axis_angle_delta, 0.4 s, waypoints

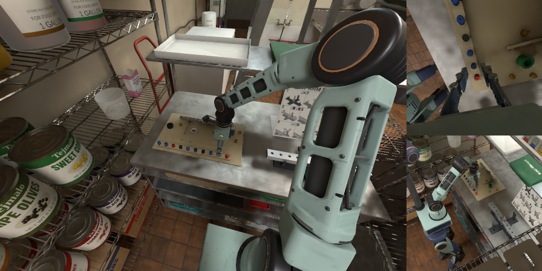R 450 180 75, 1 1 -100, 100 1 1, 39. Base. Camera -4 154 678, 65 16 -75, 24 -97 0

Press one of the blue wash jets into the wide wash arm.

position: -0.1 0.0 -3.0; rotation: -0.65 0.75 0.11 0.5; gripper: 3.4
base: 0.0 0.0 0.0
